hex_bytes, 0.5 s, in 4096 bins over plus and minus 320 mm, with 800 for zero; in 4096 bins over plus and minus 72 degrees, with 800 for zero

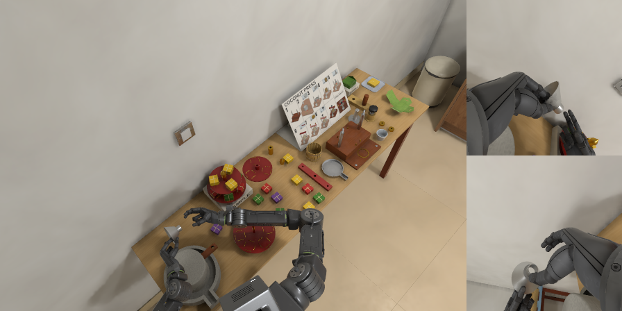R -311 1209 549, -76 -36 -54, -63 24 74, 54, tips 13 6 105, 20 73 105, 6 73 105, -8 34 56, -18 32 50. L -363 1194 463, 29 14 95, 95 -12 -27, 0, tips 13 -32 104, 21 -42 105, 5 -43 105, -9 -35 47, -18 -35 43. Base. Camera 2257, -9 81 57, 99 11 0

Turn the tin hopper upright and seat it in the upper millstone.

7647A675180D4A675354280080080080080080080080080080080080080080080077F80572670D6CFAB6FFF800800800800800800800800800800800800800800800800800800
